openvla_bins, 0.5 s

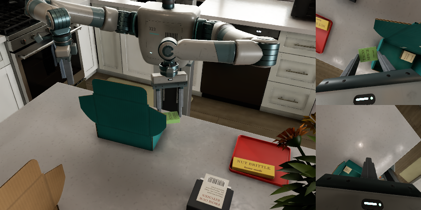R -357 -98 1183, -1 81 58, -16 -57 80, 0. L 46 37 1126, 3 92 40, -99 9 -13, 68. Base. Camera 808, 1 -82 -58

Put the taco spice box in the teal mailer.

127 128 128 128 128 128 0 47 137 135 127 191 172 133 128 128 128
